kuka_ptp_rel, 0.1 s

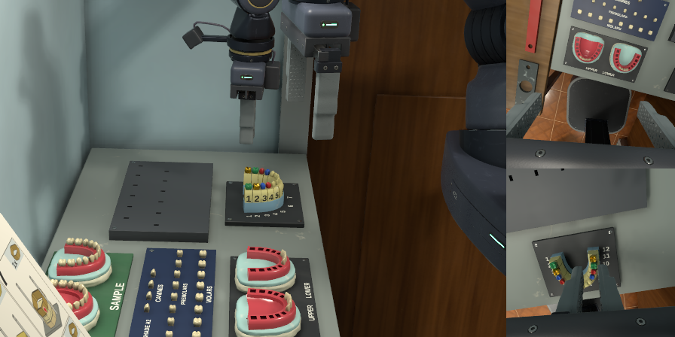R joints -9 31 -17 106 -17 43 22, 449 -252 110, 0 0 -100, -26 -97 0, 16. L joints -29 26 -7 90 -16 73 29, 451 95 275, 0 0 -100, 0 -100 0, 110. Torso joints 519. Base. Camera 686 934 580, -19 -90 -40, -98 19 4

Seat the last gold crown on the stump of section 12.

R: PTP_REL {A1 -1.51, A2 -0.82, A3 0.05, A4 0.62, A5 -0.16, A6 0.60, A7 1.44}
R: GRIP(56.0)
